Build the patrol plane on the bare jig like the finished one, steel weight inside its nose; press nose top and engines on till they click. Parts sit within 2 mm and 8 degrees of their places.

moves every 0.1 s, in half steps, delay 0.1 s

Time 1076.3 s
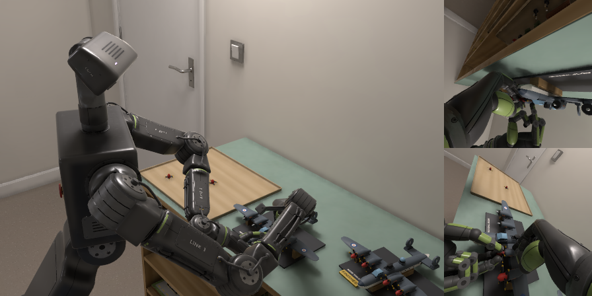C527 R544720561498599516486484598000t521544580i518544623m506544574r490540566l478538559e509687469 L535723552587490547465419548004t513464624i524445625m506445625r491459561l479460555e475676605

R496486499i500496498
R496480499i500497498e508488496
R498478499i500502501
R498484499i499506503
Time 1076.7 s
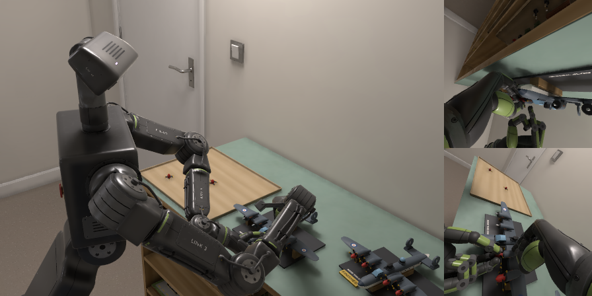C527 R544718561498599516486484598000t521544580i519540621m506544574r490540566l478538559e509686469 L535723552587490547465419547004t513464624i524445625m506445624r491459561l479460555e475676605

Ri499506503
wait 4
Lt500498500i499501500
Lt500499500i500501500
Lt500501500i500499500m500499500
Lt500503500i500497500m500496500
Lt500505500i500494500m500494500
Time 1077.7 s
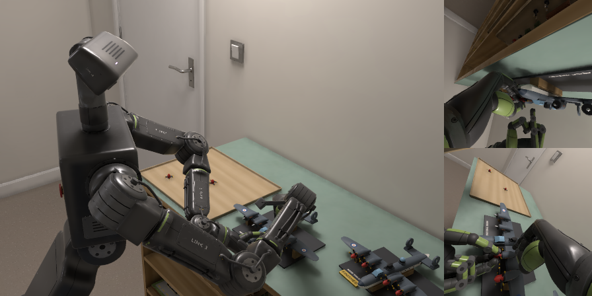C527 R544717561498599516486484598000t521544580i518547624m506544574r490540566l478538559e510685469 L534723551587490547465419547006t513465624i524444625m506444624r491459561l479460555e475676605

Lt501508500i501488500m500490501r500500502l500500502
Li500487500r500501503l500501503
Lt502504500i499489500m500494500
Li499493500r499500502l500501502
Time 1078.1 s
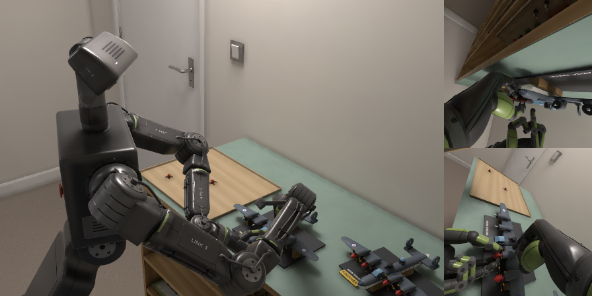C527 R544717561498599516486484598000t521544580i518547624m506544574r490540566l478538559e510685469 L534723551587490547465419548024t514472624i524433625m506435625r491460563l479461557e475676605

Lr499500502
Li500502500r500500502l500500501
Li500505500
hold
L496498499i500504500
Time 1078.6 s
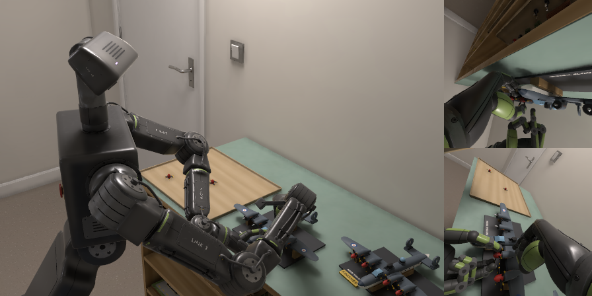C527 R544717561498599516486484598000t521544580i518547624m506544574r490540566l478538559e510685469 L535723551587490547465419548026t515473624i524431625m506433625r490460566l478461559e475676605

L494498498
L492498497
L491498495
L488498491
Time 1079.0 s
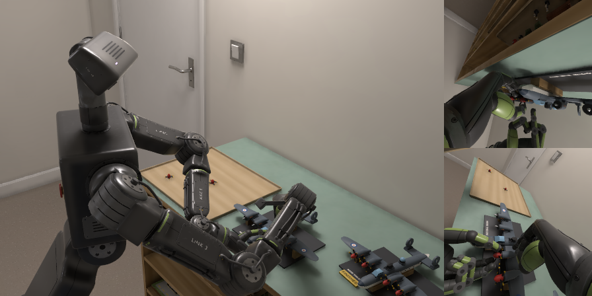C527 R544717561498599516486484598000t521544580i518547624m506544574r490540566l478538559e510685469 L534723551587490548465419547025t515473624i524434625m506433625r490460566l478461559e475676605

L484498490
L483498489i500499500
L483496488
L490490492
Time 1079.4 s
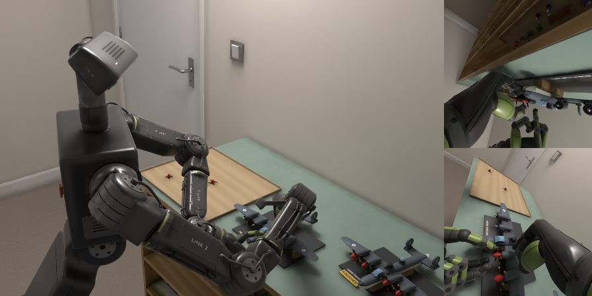C527 R544717561498599516486484598000t521544580i518547624m506544574r490540566l478538559e510685469 L531723549587490548465419547025t515473624i524434625m506433625r490460566l478461559e475677604

L494482498
L499466502
L499452504
L493448514496500505500e508464526
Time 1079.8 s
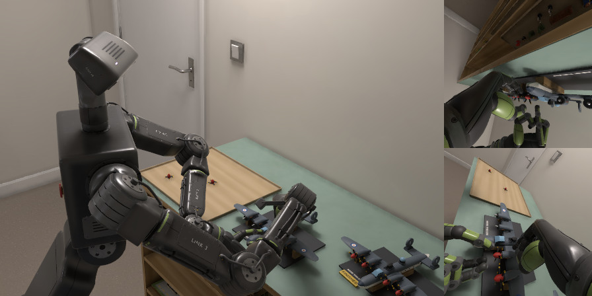C527 R544717561498599516486484598000t521544580i518547624m506544574r490540566l478538559e510685469 L530718548588490547465419548025t515473624i524433625m506433625r490460566l478461559e476675605

L486450531492502510500
L477460558487504519500
L470472583483506528500
L461484607478506537500
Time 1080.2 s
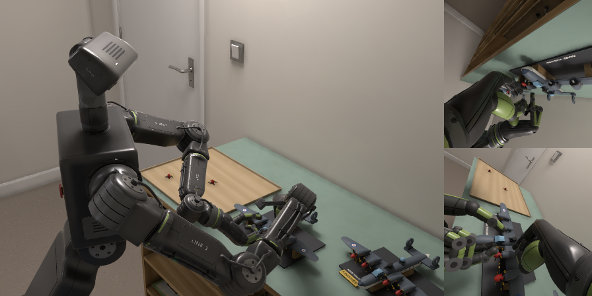C527 R544717560498599516486484598000t521544580i518547624m506544574r490540566l478538559e510685469 L527709557589503545475420554025t515473624i524433625m506433625r490460566l478461559e471665621

L454488621474508542500
L452490627472508543500
L455490624474508544500
L460490609475508540500e381416563
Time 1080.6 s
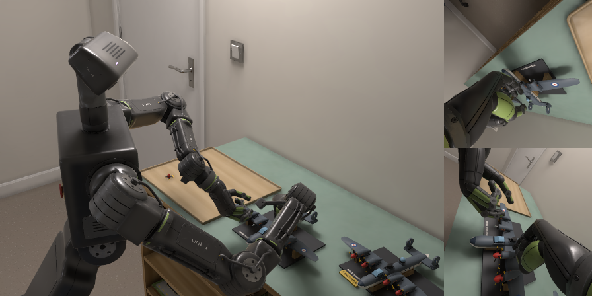C527 R544717561498599516486484598000t521544580i518547624m506544574r490540566l478538559e510685469 L518709582586537536503427569025t515473624i524433625m506433625r490460566l478461559e445648647

L468492595479506535500e405432540
Re499498502 L472494590482504532500e422454523
Re502500501 L473494590482504532500e431484515
L473496592482504532500e438508512
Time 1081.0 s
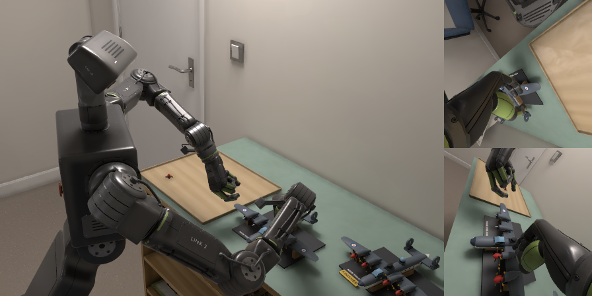C527 R544717561498599516486484598000t521544580i518547624m506544574r490540566l478538559e510685469 L510708603574562525523442578025t515473624i524433625m506433625r490460566l478461559e426638653

L469496597481506536500e455512507
L462502610479510541500e477506504
L459508617477510545500e504504499
L461520620477510545500e531508496
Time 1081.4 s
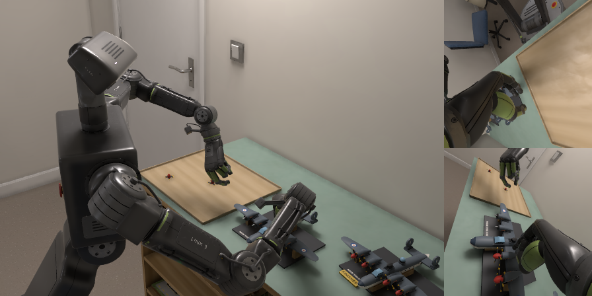C527 R544717561498599516486484598000t521544580i518547624m506544574r490540566l478538559e510685469 L503709625555583510541463583025t515473624i524433625m506433625r490460566l478461559e419640654

L463532614478510543500e554514492
R499498497 L466544598482508538500
L470550583488506534500
L477550562492506527500
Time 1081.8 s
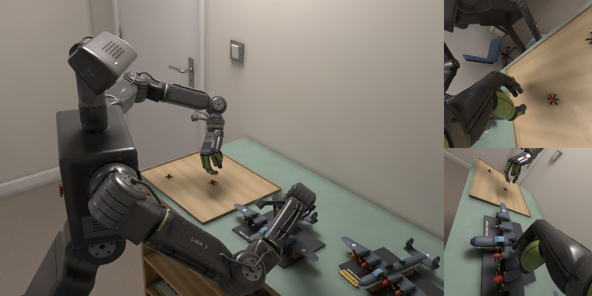C527 R544717561498599516486484598000t521544580i518547624m506544574r490540566l478538559e510685469 L496716646532594494553487584025t515473624i524433625m506433625r490460566l478461559e428642653

L482544543495504519500
L490532522498502512500
L494518504
L497506497
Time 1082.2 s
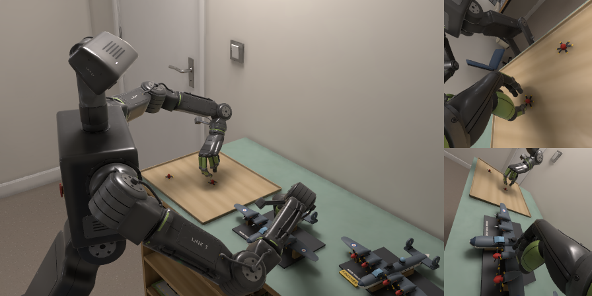C527 R544717561498599516486484598000t521544580i518547624m506544574r490540566l478538559e510685468 L492726656518598487556501583025t515473624i524433625m506433625r490460566l478461559e440650648

hold
L499498497
hold
hold
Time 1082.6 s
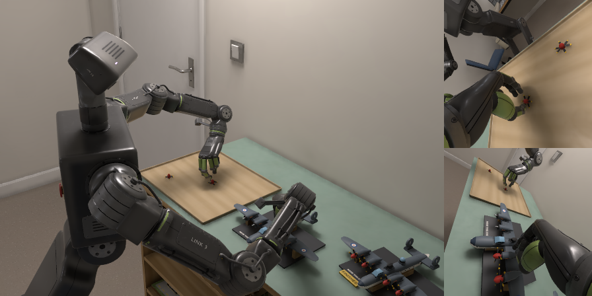C527 R544717561498599516486484598000t521544580i518547624m506544574r490540566l478538559e510685468 L492727656517598488556500583025t515473624i524433625m506433625r490460566l478461559e440650648

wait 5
L499496496
hold
hold
hold
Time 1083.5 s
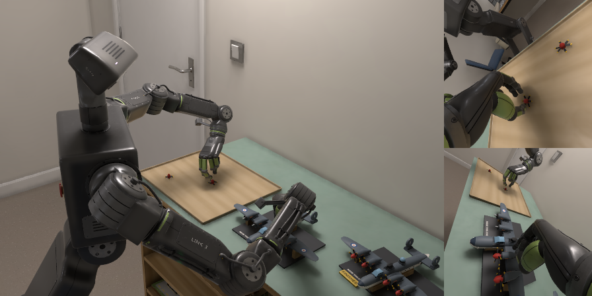C527 R544717561498599516486484598000t521544580i518547624m506544574r490540566l478538559e510685468 L492727656517598488556500583025t515473624i524433625m506433625r490460566l478461559e440650648

L499500496
L500504494
L501510492
L503516492
L502518494
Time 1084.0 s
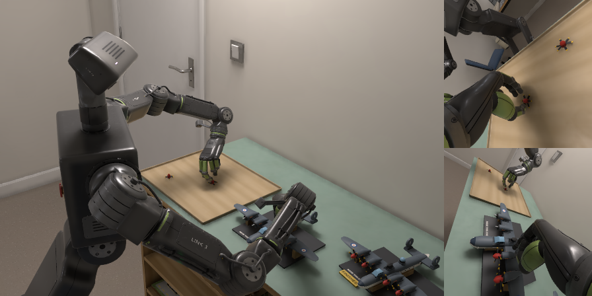C527 R544717561498599516486484598000t521544580i518547624m506544574r490540566l478538559e510685468 L493729655517598488556500583025t515473624i524433625m506433625r490460566l478461559e441652648

L502518494500502500500
L501512496
L499506496
hold
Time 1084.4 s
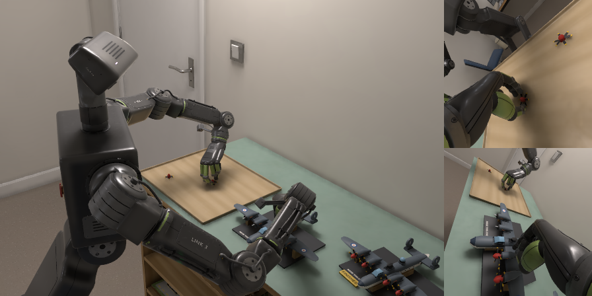C527 R544717561498599516486484598000t521544580i518547624m506544574r490540566l478538559e510685468 L493733655517598488556501583025t515473624i524433625m506433625r490460566l478461559e443654646

L499498497
Li500499500m501499500
Lt500496499i500501500m500501500r500500498l501500499
Lt500496500i500503500m500504500r499500500l501500501
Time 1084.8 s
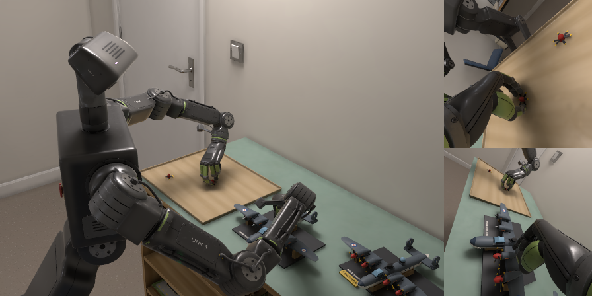C527 R544717561498599516486484598000t521544580i518547624m506544574r490540566l478538559e510685468 L493733655517598488556500583025t515472624i524433625m506433625r490460566l479461559e444654646

hold
Lt500498501i500504501m500504501r500500501l500500501
Lt500497500i500504500m500504500
Lt500496500i500505500m500504500
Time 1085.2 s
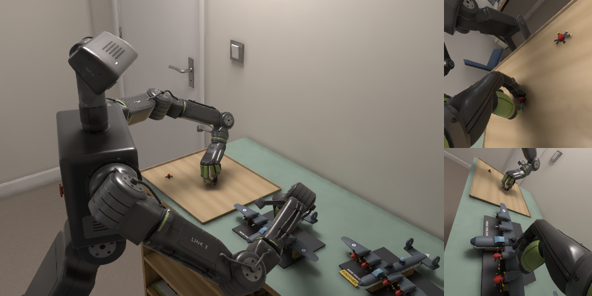C527 R544717561498599516486484598000t521544580i518547624m506544574r490540566l478538559e510685468 L493733655517598488556500583017t515469624i524436626m506437625r490460566l479461560e444654646

Lt500495500i500506500m500505500
Lm500504500
Lt500501500i500506500m500505500
Li500507500m500505500
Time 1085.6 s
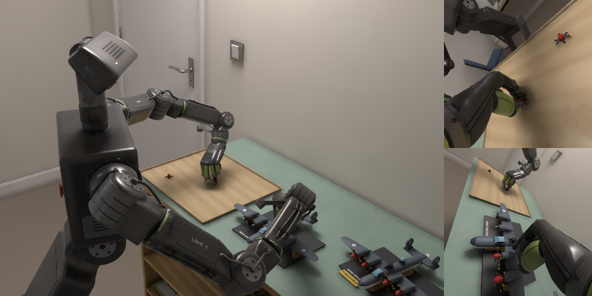C527 R544717561498599516486484598000t521544580i518547624m506544574r490540566l478538559e510685468 L493733655517598488556500583007t515465625i524443626m506444625r490460566l479461560e444654646

Li500507500m500505500
Lt500498500i500503499m501500500
Lt501492498i499502498m500500499r500500498l500500499
Lr500500497l500500497
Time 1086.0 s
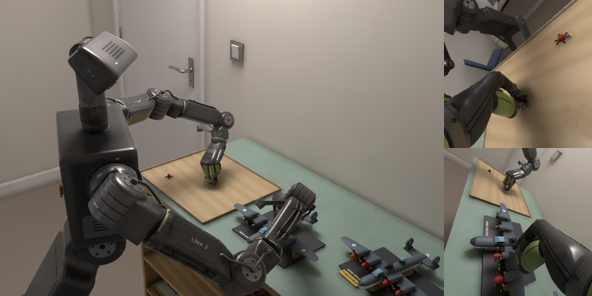C527 R544717561498599516486484598000t521544580i518547624m506544574r490540566l478538559e510685469 L493733655517598488556500583005t514467625i524448626m506447625r490460566l479461560e444654646

Lt502492498i499502498m500502499
Li499504499r500500497l501500497
Lr500499498l501499498
hold
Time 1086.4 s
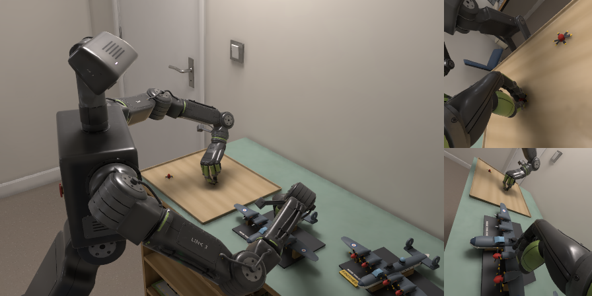C527 R544717561498599516486484598000t521544580i518547624m506544574r490540566l478538559e510685469 L493733655517598488556500583003t514465624i524447626m507447625r490460562l479461556e444654646

hold
L499496496
L499492496
L499490497
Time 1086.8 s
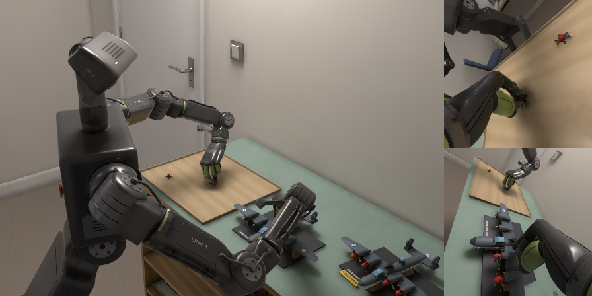C527 R544717561498599516486484598000t521544580i518547624m506544574r490540566l478538559e510685469 L493732655517598488556500583003t514465624i524447626m507447625r490459562l479460555e443654646

L497490497
L497492497
hold
hold
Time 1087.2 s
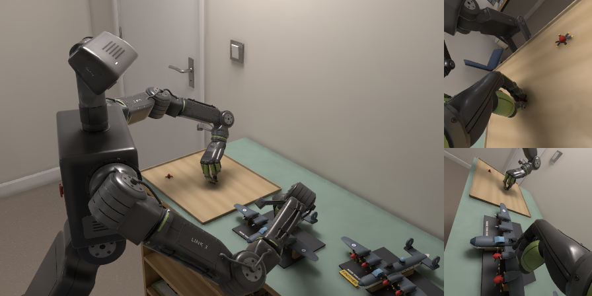C527 R544717561498599516486484598000t521544580i518547624m506544574r490540566l478538559e510685468 L493731655517598488556500583003t514465624i524447626m507447625r490459562l479460555e443653647

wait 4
L499490497
L499480496e502486501
L501464492501498496500
L504450482505498491500
